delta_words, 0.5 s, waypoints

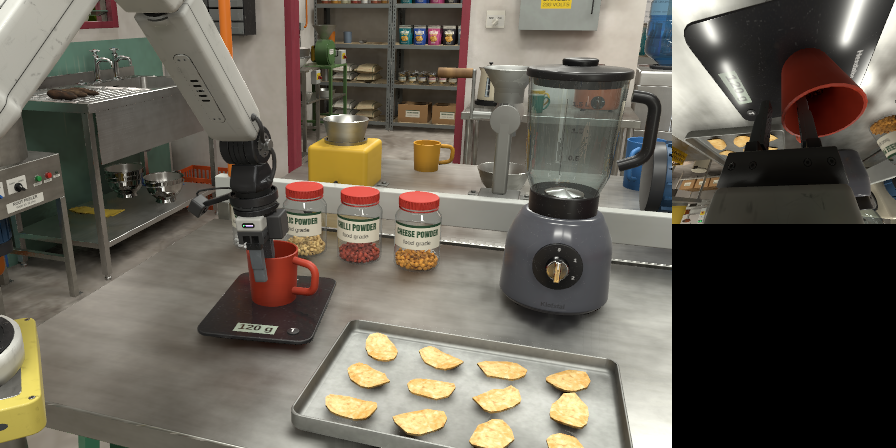R -106 364 859, 10 99 4, 23 -6 97, 28. Camera 1307, 0 32 95, 100 0 0

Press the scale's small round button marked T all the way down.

R right 12 up 55 near 29 tipnear 1 tipleft 2 close 24
